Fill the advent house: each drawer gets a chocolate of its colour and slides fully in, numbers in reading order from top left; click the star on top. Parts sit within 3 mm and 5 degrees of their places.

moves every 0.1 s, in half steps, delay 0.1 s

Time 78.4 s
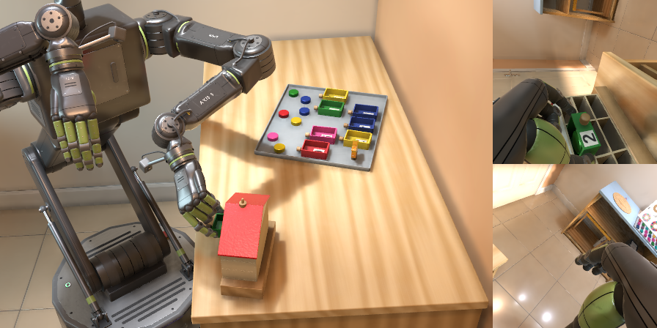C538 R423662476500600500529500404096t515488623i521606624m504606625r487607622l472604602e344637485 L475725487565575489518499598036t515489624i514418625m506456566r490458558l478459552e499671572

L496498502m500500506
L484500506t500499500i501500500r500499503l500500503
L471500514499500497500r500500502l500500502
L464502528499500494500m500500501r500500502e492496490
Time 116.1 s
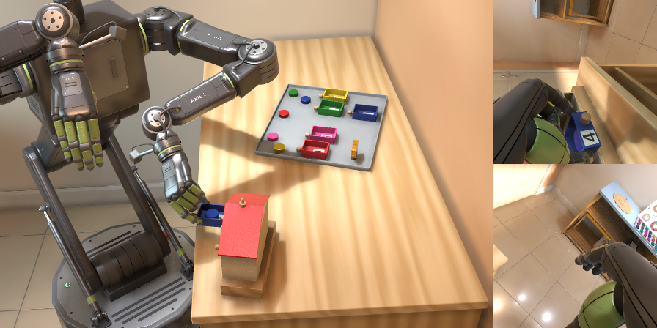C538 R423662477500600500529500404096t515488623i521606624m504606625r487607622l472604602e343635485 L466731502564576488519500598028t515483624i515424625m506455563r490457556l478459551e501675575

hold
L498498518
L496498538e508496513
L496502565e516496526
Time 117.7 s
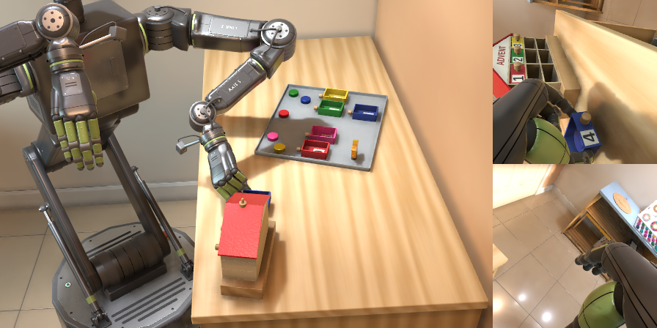C538 R423662477500600500529500404096t515488623i521606624m504606625r487607622l472604602e343635484 L488747530564576488518500598028t515483624i515424625m506455563r490457556l478459551e514680609

L499506502500500500500t500501500i500499500
L499500502t500503500i500498500
Lt500504500i500496500
L497498501t500503500
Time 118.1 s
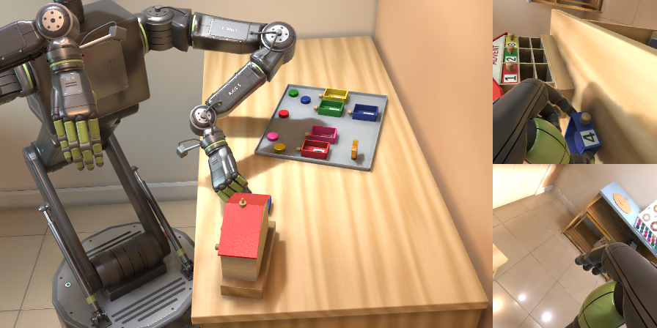C538 R423662477500600500529500404096t515488623i521606624m504606625r487607622l472604602e343635485 L489748531564576488518500598033t515487624i514421625m506455563r490457556l478459551e514681609

Lt500503500m500500501
Lt500501500i500499500m500501505r500501502l500501504
Li500499500m500500506r500502506l500501503
Lm500500506r500501504l501502506
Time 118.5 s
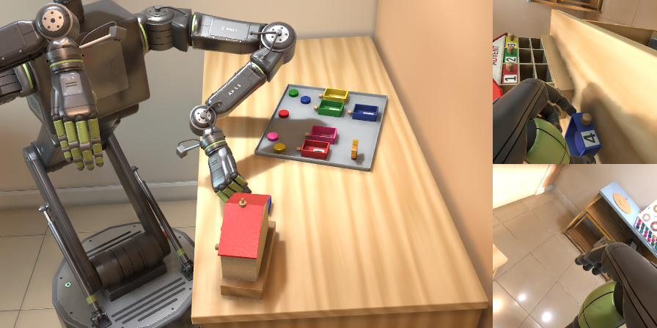C538 R423662477500600500529500404096t515488623i521606624m504606625r487607622l472604602e343635485 L488748530564576488518500598036t515489624i515419625m506456567r490458559l478460554e514681609

Lm500500506r500503504l501501504
Lm500501505r500502504l501501504
hold
hold
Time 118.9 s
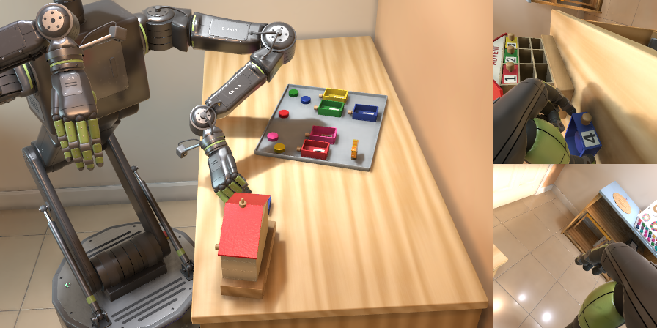C538 R423662477500600500529500404096t515488623i521606624m504606625r487607622l472604602e343635485 L488748530564576488518500598036t515489624i515418625m506457574r490461564l479461559e514681609

Lr500499501
Lr500499501
L501498503r500499501
Lr500500501
Lr500500501
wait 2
L493486503
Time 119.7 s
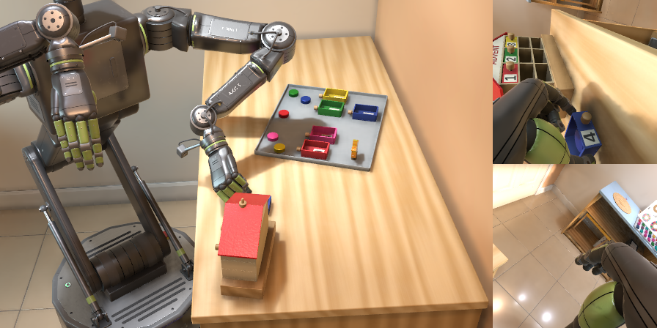C538 R423662477500600500529500404096t515488623i521606624m504606625r487607622l472604602e343635485 L489748531564576488518500598036t515489624i515418625m506457574r490460566l479461559e514681609

L489470502
L488450504e503472499
L491432506e504458505
Re500502500 L501408513e505446525
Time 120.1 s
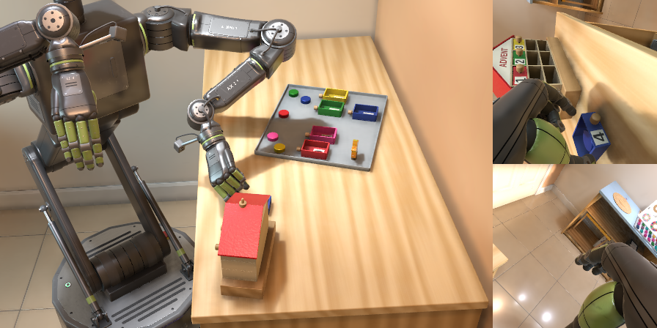C538 R423662477500600500529500404096t515488623i521606624m504606625r487607622l472604602e343635484 L487740531564576488518500598036t515489624i515418625m506457574r490460566l479461559e514675610

L513400521e506442548
L523442530502502501500
L530500535
L528554529
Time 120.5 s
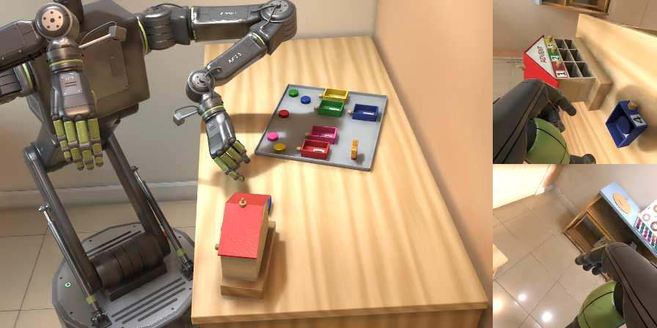C538 R423662477500600500529500404096t515488623i521606624m504606625r487607622l472604602e343635484 L490726536563576488519499598036t515489624i515418625m506457574r490460566l479461559e515669622

L520582521
L511576512
L506552509498502499500
L501524506
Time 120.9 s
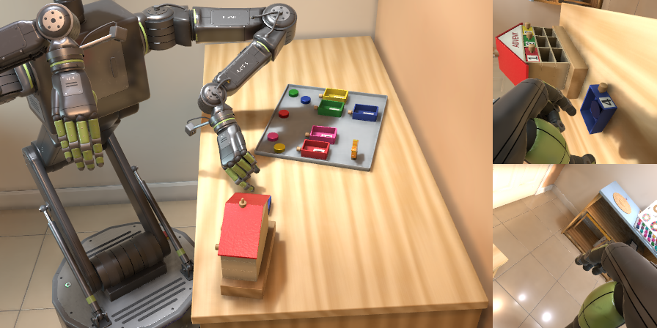C538 R423662477500600500529501404096t515488623i521606624m504606625r487607622l472604602e344635484 L494741540563577488519499598036t515489624i515418625m506457574r490460566l479461559e515677625

hold
hold
hold
L498508499502498501500
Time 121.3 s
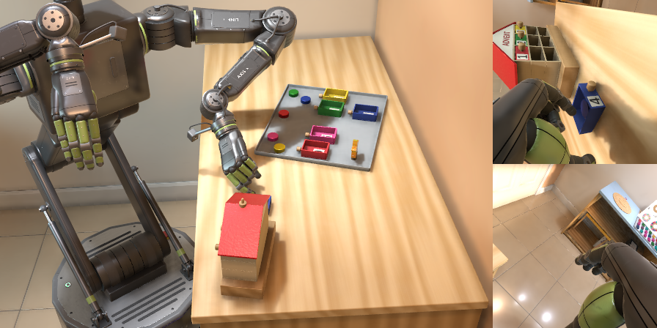C538 R423662477500600500529500404096t515488623i521606624m504606625r487607622l472604602e343635484 L494743540563576487520500598036t515489624i515418625m506457574r490460566l479461559e514677625

L498518499501496503500
L497518501e499506487
L497512501
L502506497
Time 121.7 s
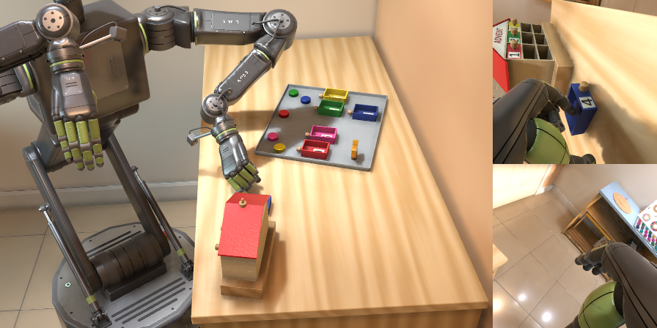C538 R423662477500600500529500404096t515488623i521606624m504606625r487607622l472604602e344635485 L494746540563577488518500598036t515489624i515418625m506457574r490460566l479461559e515678623

L505502496
L509500494i501499500
L509500494
L505500496
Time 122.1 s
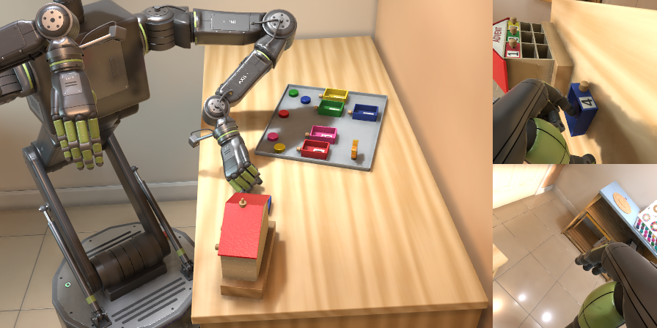C538 R423662477500600500529500404096t515488623i521606624m504606625r487607622l472604602e344635485 L496747539563577488518500598036t515489624i514418625m506457574r490460566l479461559e515678623

hold
Li501499501
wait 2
Li502499500
hold
L499498502
L499486502
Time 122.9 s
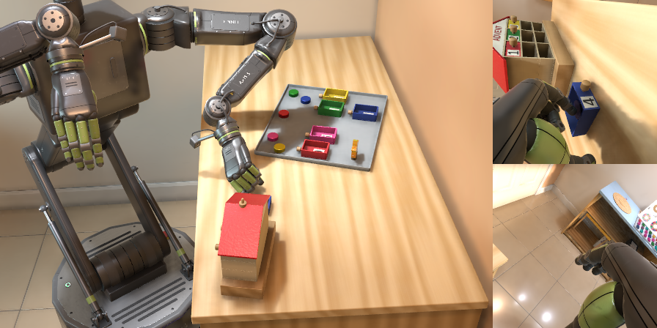C538 R423662477500600500529500404096t515488623i521606624m504606625r487607622l472604602e344635485 L496746538563577488518500598036t515489624i515417625m506457574r490460566l479461559e515678623

L492472497
L474472482i499500500
L457480468i499501500
L457488468e498498436
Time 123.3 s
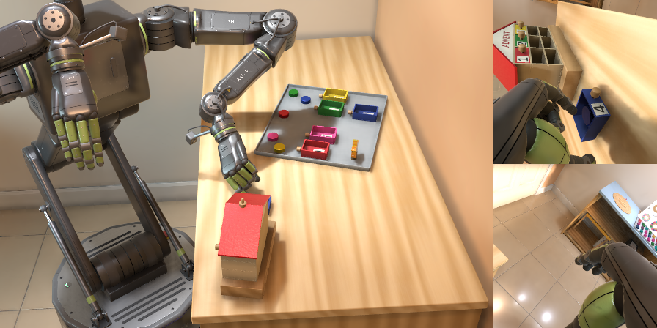C538 R423662477500600500529500404096t515488623i521606624m504606625r487607622l472604602e344635485 L491742535562577488518500598037t515489624i516417626m506457574r490460566l479461559e515677617

L468492476
L483496489
hold
hold
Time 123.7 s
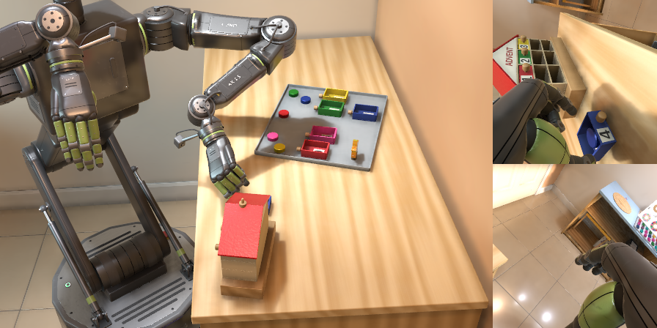C538 R423662477500600500529500404096t515488623i521606624m504606625r487607622l472604602e344635485 L487741531563577489518500598036t515489624i515418626m506457574r490460566l479461559e514677611

L499498502
L500500500
L504512498498502499500
L507526497t500494500i499506500
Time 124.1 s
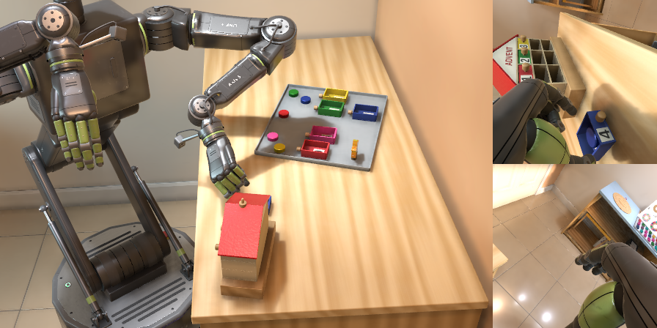C538 R423662477500600500529500404096t515488623i521606624m504606625r487607622l472604602e343635485 L488742531563577488519500598036t515489624i515418626m506457574r490460566l479461559e514678611

L504530498t501497500i500502500
L501528498t501490499i501509499m500500499r500500498l500500499
L499516502t500501500i500506500m500500501r500499500l500500501
L499504502t500494499i500508499m500500499l500499500
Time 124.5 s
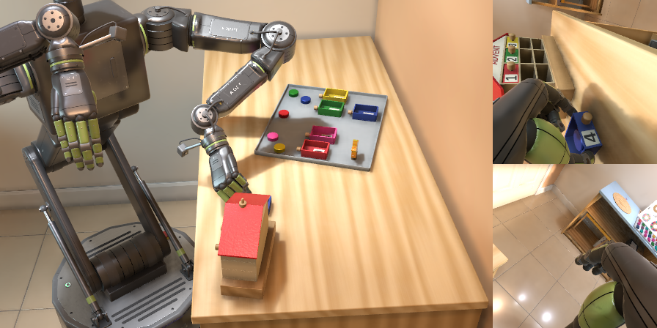C538 R423662477500600500529500404096t515488623i521606624m504606625r487607622l472604602e343635485 L489748531563577487519500598030t515485624i515422625m506457574r490460565l479461559e514681610

Lt501484498i501515497m500500497r500499498l500499498
Lt502475495i502521495r500500497l501500497
Lt502476496m500500497r500500497l501500497
Lt502475495i503522495m500500497r500500497l501499498
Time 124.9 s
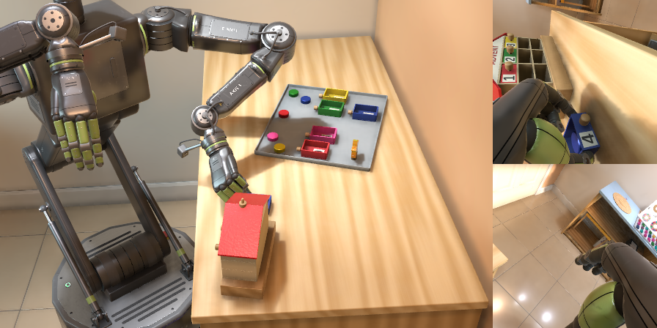C538 R423662477500600500529500404096t515488623i521606624m504606625r487607622l472604602e343635485 L488748531563577487519500598028t515484624i514425625m506457571r490459563l479461557e514681611

L499494502m500500497r500500497l500500498
L499478502m500500497r500500497l500500498
L496460499
L471446492m500500497r500499497l500499498e500470476
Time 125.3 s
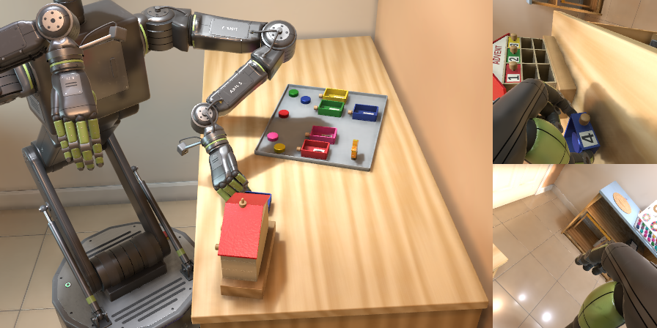C538 R423662477500600500529500404096t515488623i521606624m504606625r487607622l472604602e344635485 L488744531563577487519500598028t515484624i515425625m506457567r490459559l479460554e514679611

L444446483
L422458466501500498500
L412474452m500499498r499499498l500499498
L415480437499500497500e458502381
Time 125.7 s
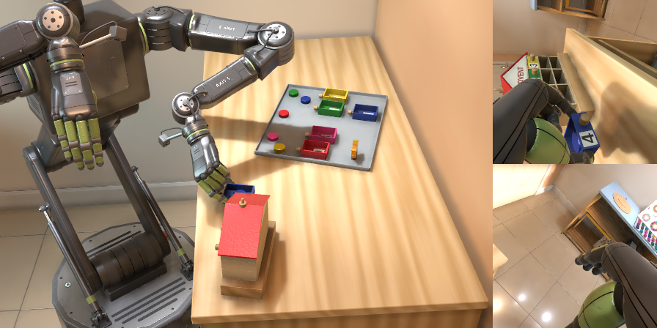C538 R423662477500600500529500404096t515488623i521606624m504606625r487607622l472604602e344635485 L474736524563576488519500598028t515484624i515425625m507456564r490458557l478459552e510677594

L429480427e453498395
L449478419e454496415
L469478421e462492438
L498486446e484494474
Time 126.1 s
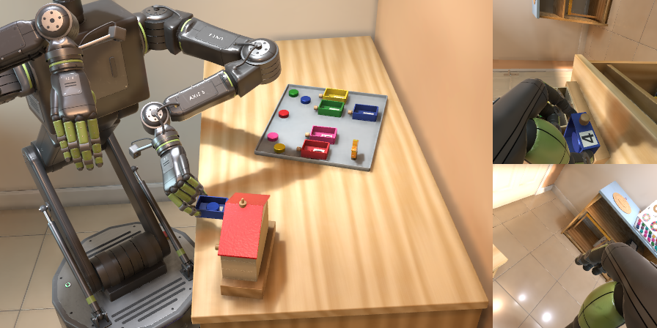C538 R423662476500600500529501404096t515488623i521606624m504606625r487607622l472604602e343635485 L462732507564576488519500598028t515484624i515425625m507456563r490458556l478458551e500676574

L522490471e504494505
L523496491e508492510
Le505498506
hold
